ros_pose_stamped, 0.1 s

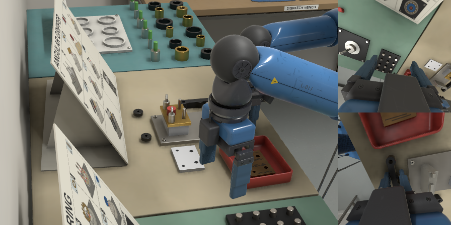R 350 -146 16, 0 0 -100, 100 -1 0, 28. L 534 217 162, 0 0 -100, 24 -97 0, 94. Base. Camera 819 961 770, -20 -83 -52, -98 22 4
right_pose: {position: {x: 0.3501, y: -0.1458, z: 0.0160}, orientation: {x: 0.709, y: 0.705, z: 0.000, w: 0.000}}
right_gripper: {position: 0.0277}
left_pose: {position: {x: 0.5340, y: 0.2168, z: 0.1624}, orientation: {x: 0.993, y: 0.121, z: -0.001, w: 0.002}}
left_gripper: {position: 0.0940}
base: {forward: 0.0000, left: 0.0000, turn_left: 0.000}

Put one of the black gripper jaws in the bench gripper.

right_pose: {position: {x: 0.3503, y: -0.1458, z: 0.0157}, orientation: {x: 0.709, y: 0.705, z: 0.000, w: 0.001}}
right_gripper: {position: 0.0000}
left_pose: {position: {x: 0.5339, y: 0.2167, z: 0.1625}, orientation: {x: 0.993, y: 0.121, z: -0.001, w: 0.002}}
base: {forward: -0.0002, left: 0.0001, turn_left: 0.000}
